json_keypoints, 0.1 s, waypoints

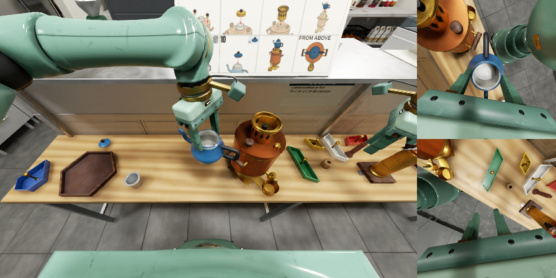R 377 -463 282, -2 -1 -100, 71 -71 -1, 32. L 381 3 315, -13 -17 -98, -80 59 1, 64. Base. Head 0 52. Camera 148 0 601, 62 0 -78, 0 -100 0
{"right": {"points": [379.1, -461.7, 402.4, 358.7, -444.8, 282.6, 395.2, -481.2, 282.3]}, "left": {"points": [396.6, 22.3, 432.2, 347.4, 27.4, 315.2, 414.7, -22.3, 314.6]}, "base": [0.0, 0.0, 0.000], "head": [-0.001, 0.901]}

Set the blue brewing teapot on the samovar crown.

{"right": {"points": [378.5, -462.9, 402.3, 358.4, -445.0, 282.5, 394.9, -481.4, 282.1]}, "left": {"points": [387.4, 0.9, 479.0, 342.8, -7.0, 362.0, 410.5, -36.3, 361.4]}, "base": [0.0, -0.4, 0.000], "head": [0.003, 0.900]}
